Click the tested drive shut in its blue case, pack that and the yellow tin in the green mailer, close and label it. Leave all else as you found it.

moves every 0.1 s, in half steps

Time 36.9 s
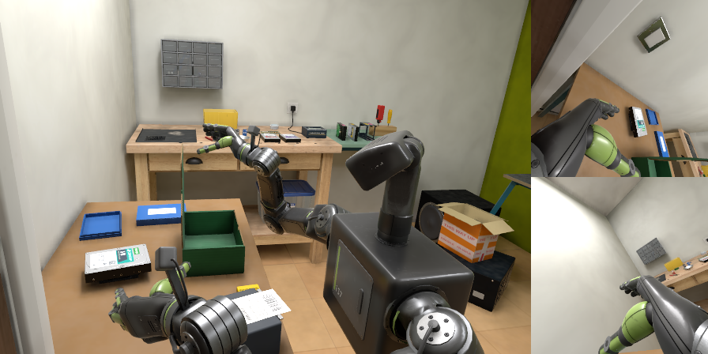C518 R456565528401512507501457590096t515488623i521606624m504606625r487607622l472604602e519635541 L457595385485514598589460519096t515512623i521394624m504394625r487393622l472396602e522646327

R502498498 L502498498
R502494498 L502496498
R503486497e500490500 L502488498e500490500
R503476497e500480500 L500478498e500480500
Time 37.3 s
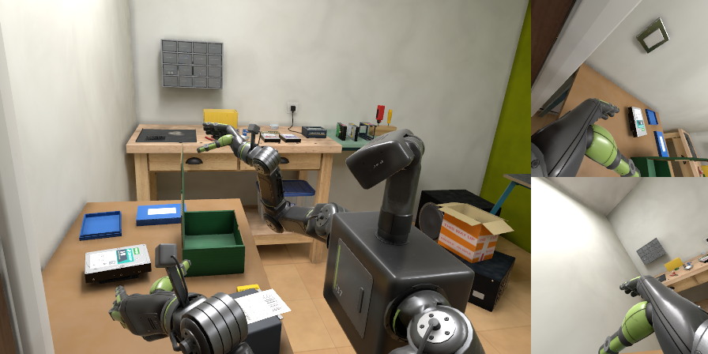C518 R456564528401512507501457590096t515488623i521606624m504606625r487607622l472604602e519634541 L457593385485514598589460519096t515512623i521394624m504394625r487393622l472396602e521645327

R502468498e500470500 L501468496e502470500
R500460498e500462500 L502460498e500462500
R500450498e500452502 L502450498e498454500
R502446498e499446504 L502448498e496450499
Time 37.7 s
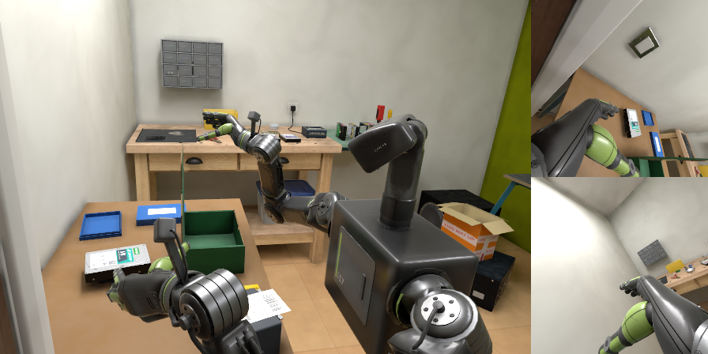C518 R456554528401512507501457590096t515488623i521606624m504606625r487607622l472604602e519625541 L457584385485514598589460519096t515512623i521394624m504394625r487393622l472396602e521636327

R503452497e500454502 L502454498e498456500
R503452497e500456500 L502456498e498458500
R503454497e500458500 L501454496e500458500
R502454498e500460500 L503454497e500458500
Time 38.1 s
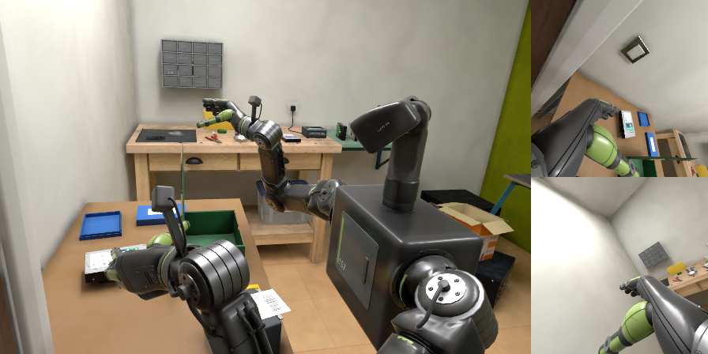C518 R456545528401512507501457590096t515488623i521606624m504606625r487607622l472604602e519614541 L457574384485514598589460520096t515512623i521394624m504394625r487393622l472396602e521626326

R502458498e500464498 L502460498e502462500
R502456498e500462498 L502458498e502460500
R503452497e500456500 L502452498e500456500
R505450497e500454502 L502450498e498454500
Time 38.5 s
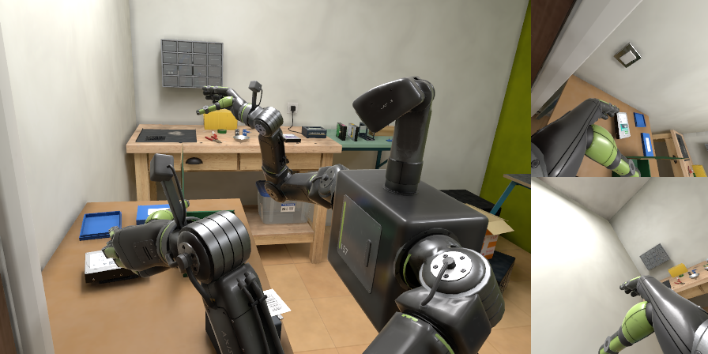C518 R456535528401512507501457590096t515488623i521606624m504606625r487607622l472604602e519605541 L457565385485514598589460519096t515512623i521394624m504394625r487393622l472396602e521617327

R504456499e500458500 L502458498e500460500
R502460498e500464498 L502462498e502464500
R502456498e500460500 L502456498e500458500
R503454497e500456500 L505454497e500458500
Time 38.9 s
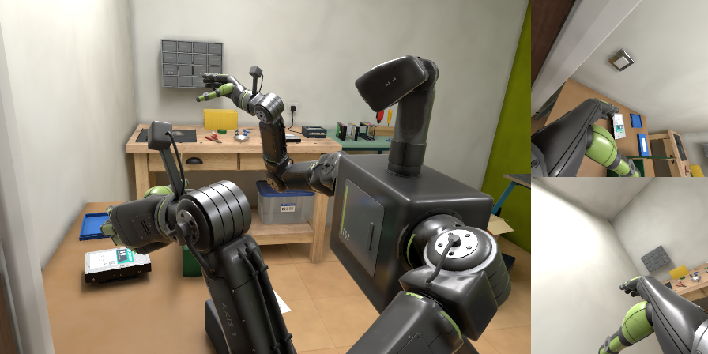C518 R456526528401512507501457590096t515488623i521606624m504606625r487607622l472604602e519596541 L457556385485514598589460519096t515512623i521394624m504394625r487393622l472396602e521608327

R503456497e500460500 L505458497e502460500
R505456497e500460498 L503458497e502460500
R504456499e500460500 L502456498e500458500
R502456498e500460500 L502456498e500458500
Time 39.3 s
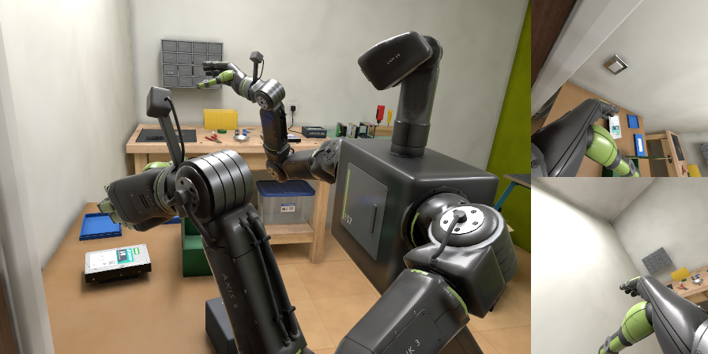C518 R456517528401512507501457590096t515488623i521606624m504606625r487607622l472604602e519587541 L457547385485514598589460519096t515512623i521394624m504394625r487393622l472396602e521599327

R502454498e500458500 L502456498e500458500
R504460499e500464498 L502462498e502462500
R505470497e503476495 L504470499e506470499
R503480497e501486496 L504480499e506480501
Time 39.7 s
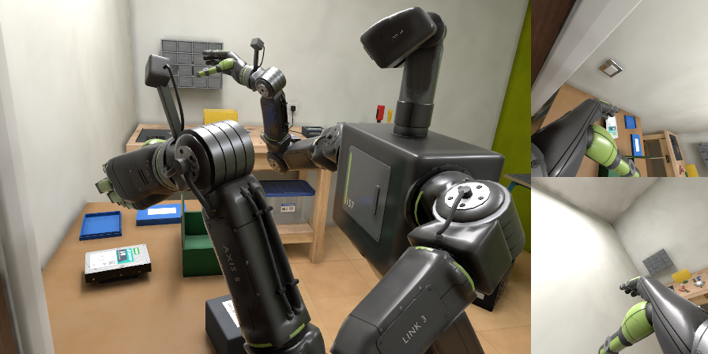C518 R456510528401512507501457590096t515488623i521606624m504606625r487607622l472604602e519580541 L457540385485514598589460520096t515512623i521394624m504394625r487393622l472396602e521591327

R502488498
hold
hold
hold
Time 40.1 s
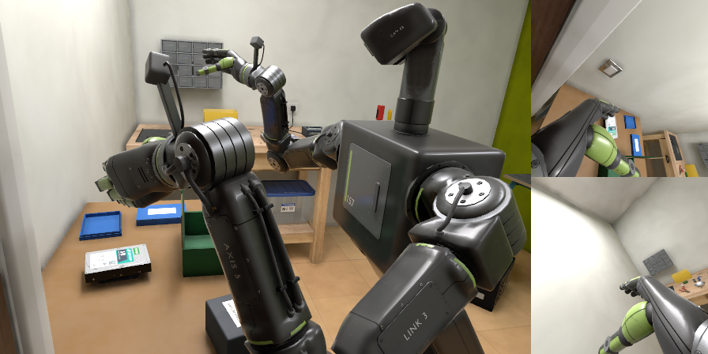C518 R456509528401512507501457590096t515488623i521606624m504606625r487607622l472604602e519579541 L457540385485514598589460520096t515512623i521394624m504394625r487393622l472396602e522590327

hold
L503496497
Rt500497499i500504498m500501499
Rt500490495i500512494m500508496r500504498l500502499
Rt500482489i500517489m500513492r500512493l499507495
Rt501481487i500521485m500519487r500515490l499513490
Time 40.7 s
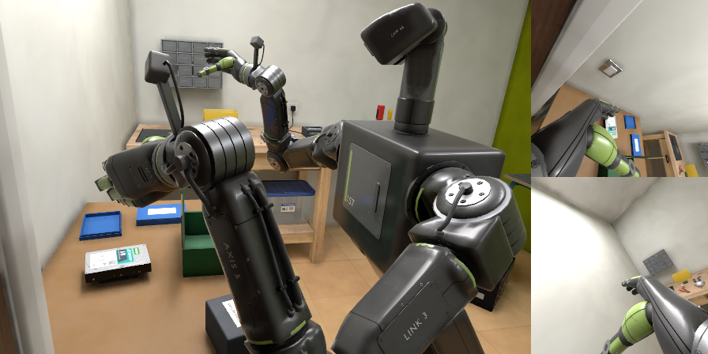C518 R456509528401512507501457590096t515474616i521618618m504616620r487614617l472608600e519579541 L457539385485514598589460519096t515512623i521394624m504394625r487393622l472396602e522590327

Rt500486488i500514488m500513489r500516488l499514487
Ri500509492m500511491l498514486
Rt498497496r500509493
Rt500499498
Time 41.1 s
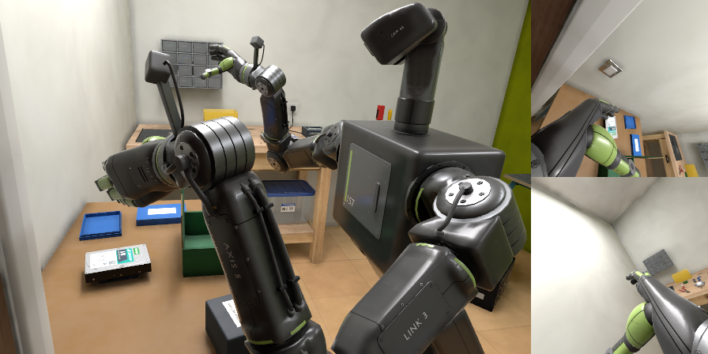C518 R456509528401512507501457590096t514464606i521630607m504630609r487629606l470622587e519579541 L457539385485514598589460519096t515512623i521394624m504394625r487393622l472396602e522590327

Rt500503503i500493505m500495504r500495504l502495505
R503492497503498495500t501511509i500487510m500488510r500488510l502495506
R499486496509494488500t500511509m500488509r500489509l501495505
R495482495511492480500t500509507i500495504m500495504r500495504l500497503
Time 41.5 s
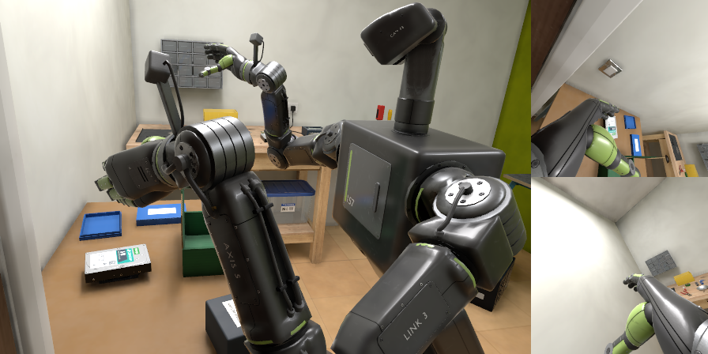C518 R455508528402518505496453588096t515474614i521618617m504619618r487619615l472616593e519576542 L457539385485514598589460520096t515512623i521394624m504394625r487393622l472396602e522590327

R492480492512490474500t500503503r500498501
R488482489513490468500t500507503i500493503m500497501
R486484489514490466500t500498498i500498501m500498501e541406534
R490486491513492470500t500499499e565396537
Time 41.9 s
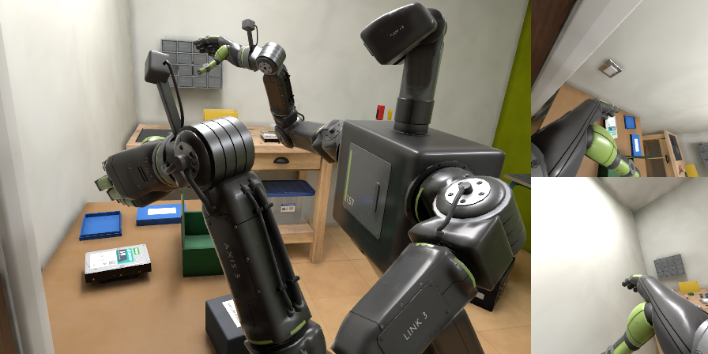C518 R452506526409540501478448583096t515477617i521615618m504617618r487618615l472614595e525560548 L457539385485514598589460519096t515512623i521394624m504394625r487393622l472396602e522590327

R491490494510494474500t500505502i500497502m500498501e595378532
R491492494510494474500t500499500i500501499m500500501e599370514
R490492491511494472500t500506502i500497501m500498501e579378495
R485492486511492470500t500497499i500503499m500501500
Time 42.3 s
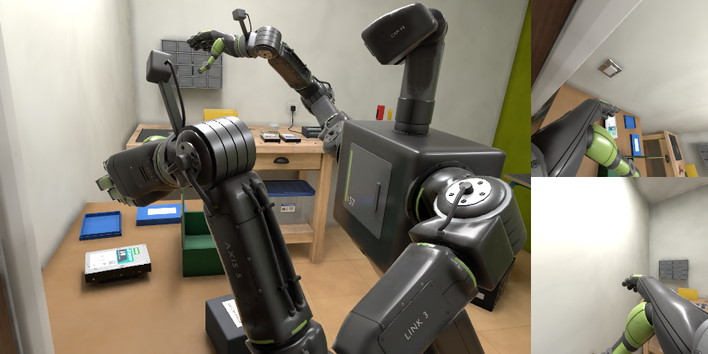C518 R450505525419559501464448577096t515480618i521614619m504616619r487618615l472614595e544533551 L458539385485514598589460519096t515512623i521394624m504394625r487393622l472396602e522590327

R481494485514490466500
R480496487514490466500i500503499
R482496488513490468500
R484498488513488468500
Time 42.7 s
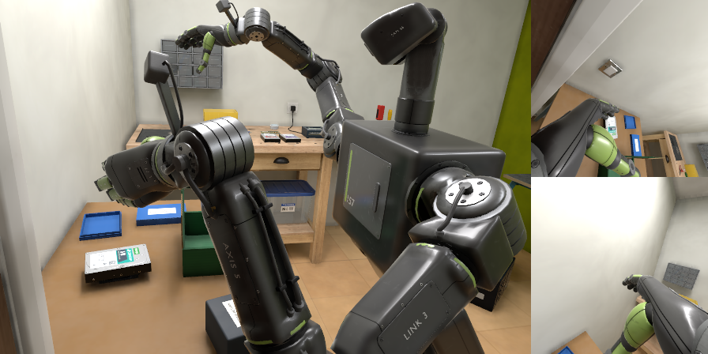C518 R445506522436577503445452569096t515477617i521617618m504617619r487618615l472614595e547516545 L457539385485514598589460519096t515512623i521394624m504394625r487393622l472396602e522590327

R484498488515488469500
R482502488517488469500
R481506485517488469500
R481508485517484471500
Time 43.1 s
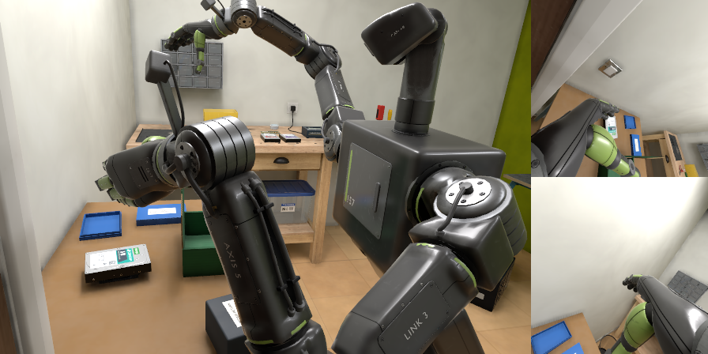C518 R442508520456589508428460557096t515477617i521617618m504617619r487618615l472614595e543505538 L457539385485514598589460520096t515512623i521394624m504394625r487393622l472396602e522590327

R478514487516480475500
R478518487517478479500
R481526485516472485500
R481532483512468491500
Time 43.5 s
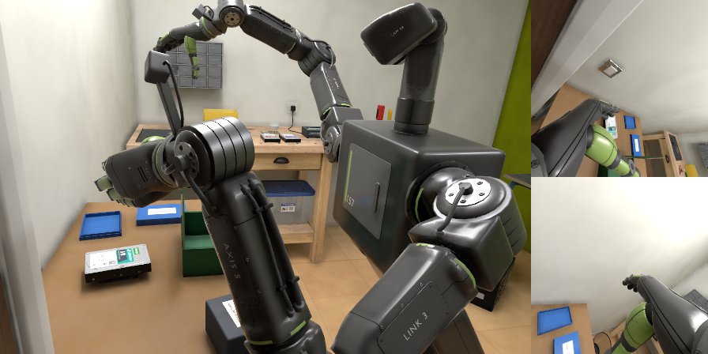C518 R437513517468594512414466537096t515477617i521617618m504617619r487618615l472614595e538503536 L457539384485514598589460520096t515512623i521394624m504394625r487393622l472396602e522590327

R483538486512466494500
R485542486511464498500
R487546487511464498500
R489550487511466498500
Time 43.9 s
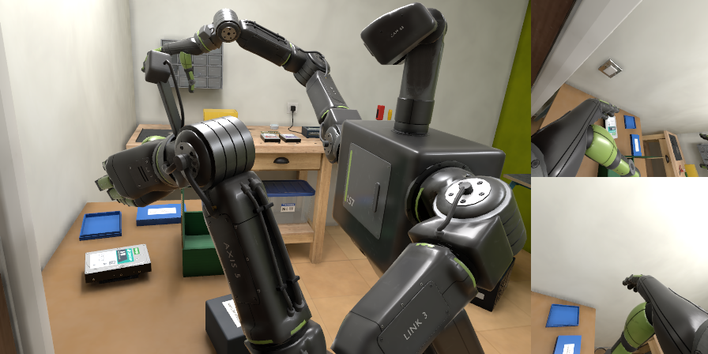C518 R433523515467594511406466510096t515477617i521617618m504617619r487618615l472614595e536511540 L457539385485514598589460520096t515512623i521394624m504394625r487393622l472396602e522590327

R492552488511466496500
R496550491511468496500
R500546492509472498500
R501540494506478499500
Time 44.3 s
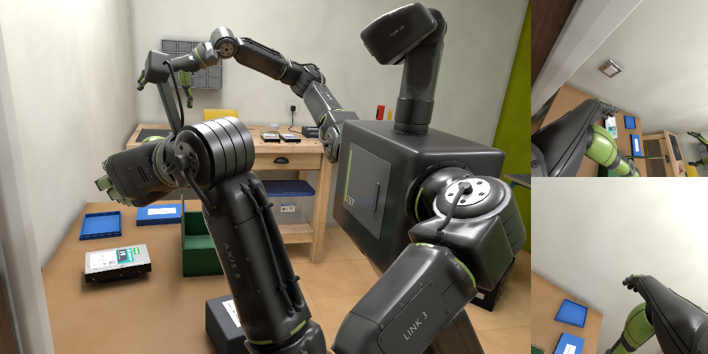C518 R431535513467594511406468486096t515477617i521617618m504617619r487618615l472614595e534520545 L457539385485514598589460519096t515512623i521394624m504394625r487393622l472396602e522590327

R501530494506482499500
R503520495504488499500
R503508497502494498500
hold
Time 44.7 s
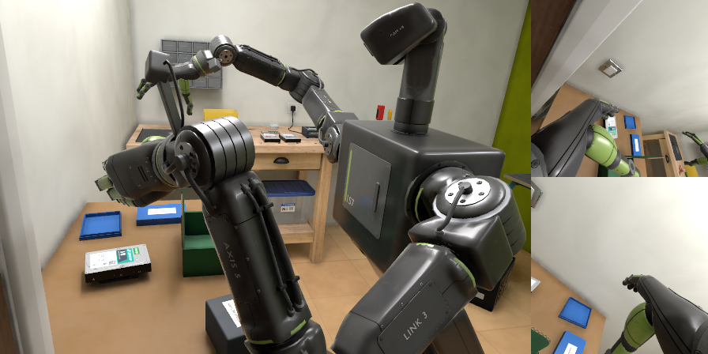C518 R431539513467594511407470478096t515477617i521617618m504617619r487618615l472614595e534525547 L457539385485514598589460519096t515512623i521394624m504394625r487393622l472396602e522590327

hold
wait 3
R505496497
R507496497
hold
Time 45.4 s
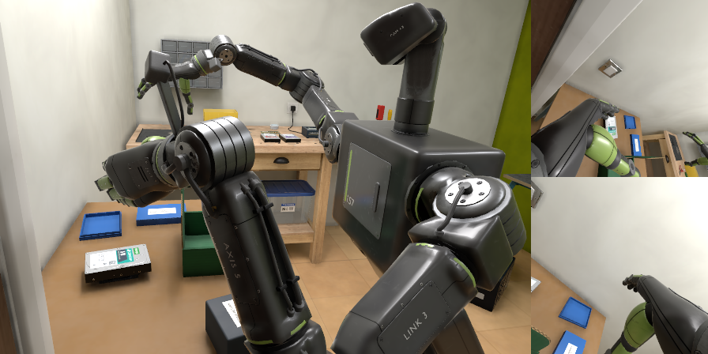C518 R431539512467594511407470478096t515477617i521617618m504617619r487618615l472614595e534525547 L457539385485514598589460520096t515512623i521394624m504394625r487393622l472396602e522590327

hold
R502496498
hold
B499499502
B497495508
B494490518
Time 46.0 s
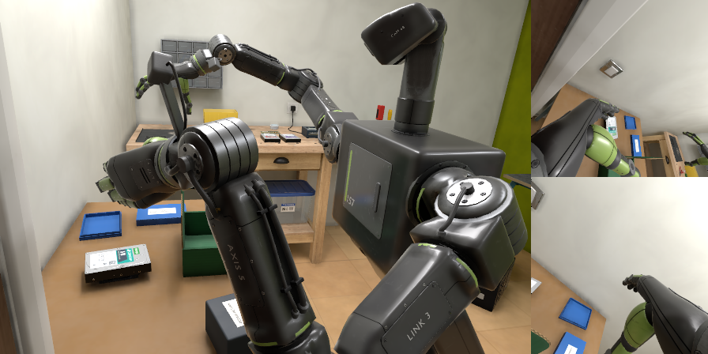C518 R430538511467594510408470477096t515477617i521617618m504617619r487618615l472614595e533525547 L458539383483514598589460521096t515512623i521394624m504394625r487393622l472396602e523590327

B490484528
B487478537
B484473545
B482469553
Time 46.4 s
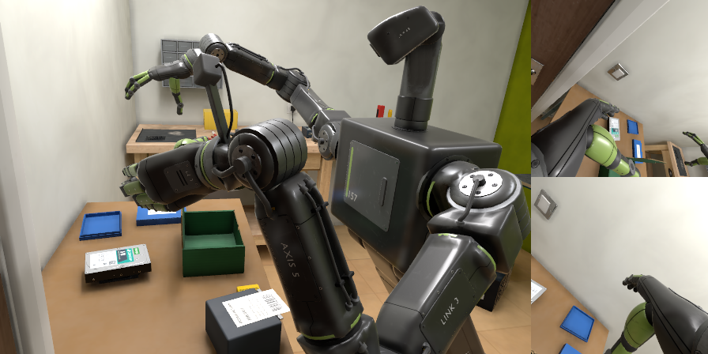C518 R424538504466594506411470466096t515477617i521617618m504617619r487618615l472614595e523525552 L468539381472514595586460531096t515512623i521394624m504394625r487393622l472396602e536590332

B480465560
B479461566
B477458571
B476456575
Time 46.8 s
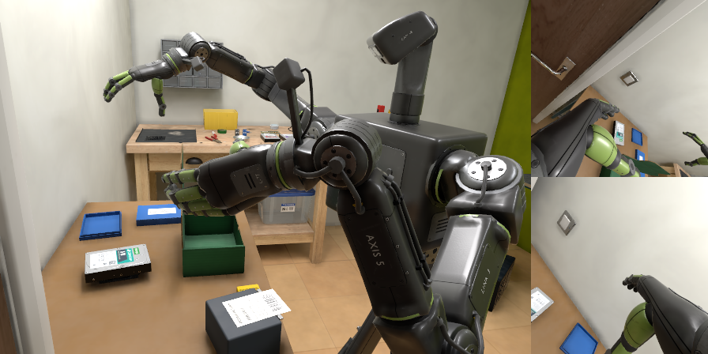C518 R416538491465594499420470448096t515477617i521617618m504617619r487618615l472614595e504525557 L483539379453514587578460548096t515512623i521394624m504394625r487393622l472396602e560590344

B474453579
B474452580
B474451581
B474452581
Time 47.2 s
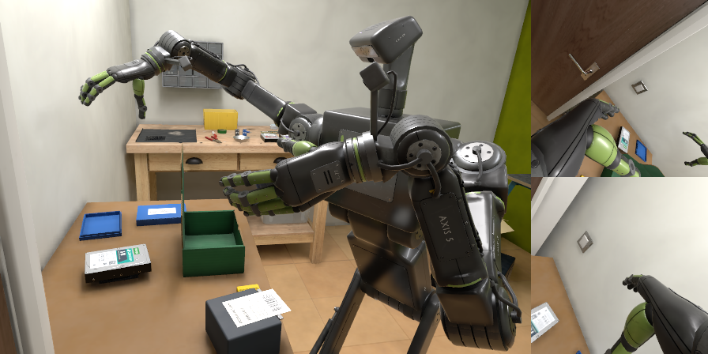C518 R410538474466594491435470431096t515477617i521617618m504617619r487618615l472614595e479524559 L502539382433514573564460566096t515512623i521394624m504394625r487393622l472396602e585590366

B474453580
B475455577
B477457573
B478460568
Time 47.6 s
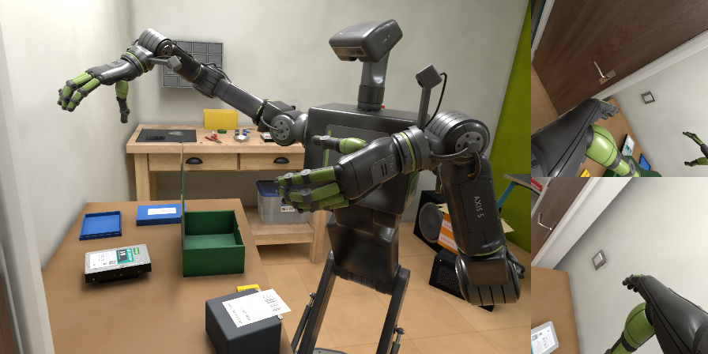C518 R408538456470594483452470417096t515477617i521617618m504617619r487618615l472614595e455524554 L519539387418514556547460579096t515512623i521394624m504394625r487393622l472396602e603590391

B480463562
B481467555
B484472548
B486477540
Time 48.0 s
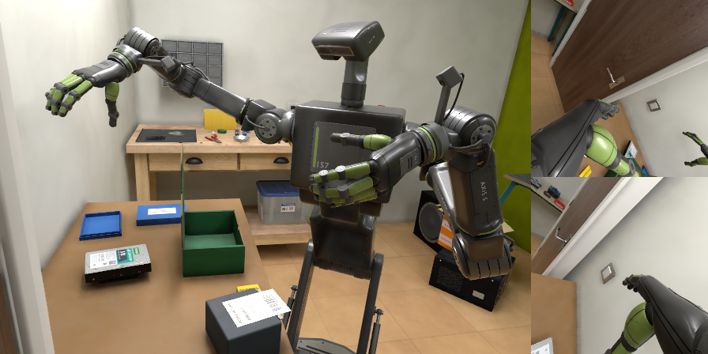C518 R408538444473594478466470411096t515477617i521617618m504617619r487618615l472614595e439524548 L529539394410514542534460585096t515512623i521394624m504394625r487393622l472396602e613590413

R506496499 B489482531
B492488522
B496493513
hold
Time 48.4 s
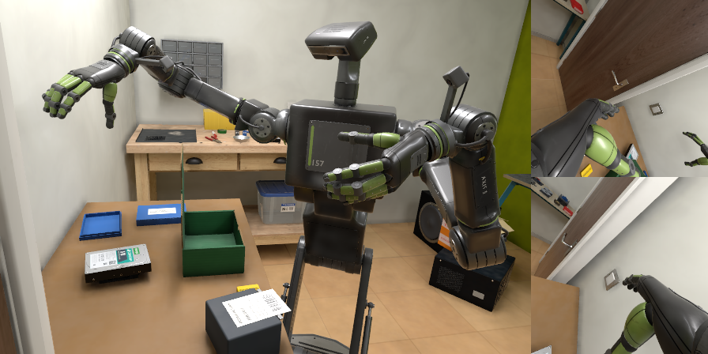C518 R410538439474594477472470409096t515477617i521617618m504617619r487618615l472614595e433524544 L533539396408514537529460587096t515512623i521394624m504394625r487393622l472396602e616590422

hold
hold
hold
hold
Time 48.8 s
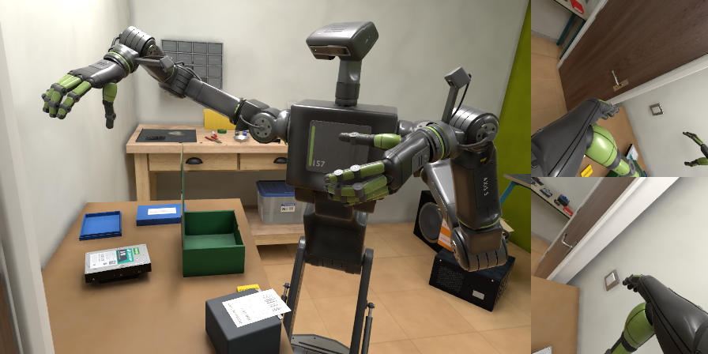C518 R410538439474594477472470409096t515477617i521617618m504617619r487618615l472614595e432524544 L533539396408514537529460587096t515512623i521394624m504394625r487393622l472396602e616590422

hold
hold
hold
R506512501502492502500
